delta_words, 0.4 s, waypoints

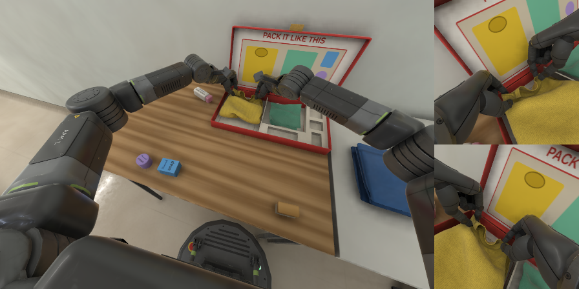R 157 410 521, -27 93 23, 9 -22 97, 0, tips 15 41 123, 17 55 124, 7 46 63, -10 43 56, -22 42 51. L 60 411 552, 35 94 2, -53 21 -82, 0, tips 15 -40 123, 17 -54 124, 7 -45 63, -10 -43 56, -22 -42 51. Base. Camera 456, -3 83 55, 100 4 0

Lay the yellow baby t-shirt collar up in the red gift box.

R right 1 down 4 tipaway 4 ccw 1 tipright 2t501503498i501495498m500499503r500498506l501499503 L down 3 away 2 tipaway 4 cw 1t501495498i501506498m500501503r500501504l501501503
